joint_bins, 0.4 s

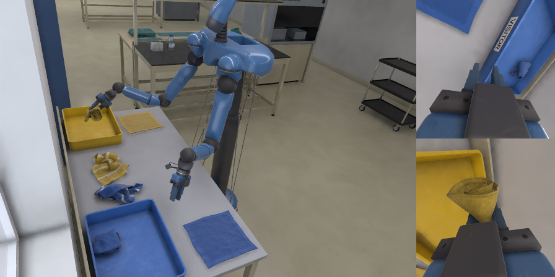R joints 14 26 87 12 -64 -104, 736 -334 1038, 77 1 -64, 64 0 77, 28. L joints 39 16 101 1 -91 73, 498 551 975, 35 26 -90, 85 31 43, 30. Torso joints 736. Base. Camera 951 1563 2045, -43 -73 -54, -89 44 11

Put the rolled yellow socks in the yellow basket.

128 129 129 128 126 129 75 128 129 129 128 126 128 81 119 128 128 128
